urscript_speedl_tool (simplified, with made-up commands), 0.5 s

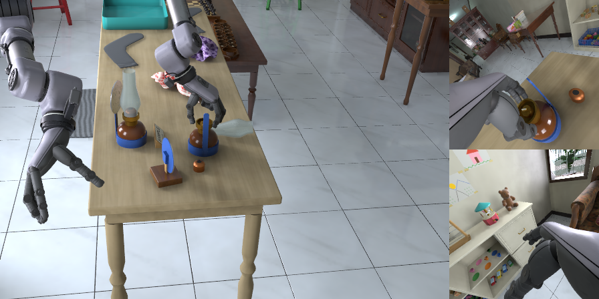R -250 622 778, 61 62 -50, -72 17 -67, 96, tips 15 -12 123, 26 105 124, 5 106 125, -16 106 122, -40 102 103. L -17 792 1381, 0 100 0, -99 0 11, 52, tips 14 -13 124, 23 -80 125, 5 -80 125, -12 -41 57, -27 -39 52. Base. Camera 889, 3 54 84, 100 -6 0

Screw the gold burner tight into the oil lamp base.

right: speedl(in_tool([0.000, 0.000, 0.000, 0.00, 0.00, 0.00]), a=5)
right: rq_move(0)
right: set_thumb([0.000, 0.000, 0.000])
right: set_index([0.000, 0.000, 0.000])
right: set_middle([0.000, 0.000, 0.000])
right: set_ring([0.000, 0.000, 0.000])
right: set_little([0.000, 0.000, 0.000])
left: speedl(in_tool([-0.003, 0.000, 0.000, 0.00, 0.00, -2.01]), a=5)
left: rq_move(109)
left: set_thumb([0.000, -0.002, 0.000])
left: set_index([0.000, 0.000, 0.000])
left: set_middle([0.000, 0.000, 0.000])
left: set_ring([0.000, 0.002, 0.017])
left: set_little([0.001, 0.004, 0.014])
set_base([0.000, 0.000, 0.000])
